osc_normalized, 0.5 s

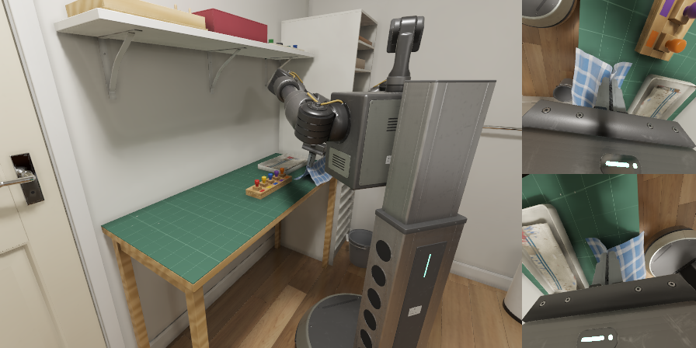R 625 -115 871, 15 13 -98, -75 -63 -20, 2. L 485 54 872, 16 13 -98, 75 63 20, 3. Base. Camera -618 614 1263, 91 -25 -34, -27 -96 0

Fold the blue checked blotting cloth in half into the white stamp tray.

[0.030, 0.023, 0.548, 0.327, -0.394, -0.002, 1.00, 0.036, 0.025, 0.544, 0.333, -0.393, -0.003, 0.91, 0.000, 0.000, 0.000]
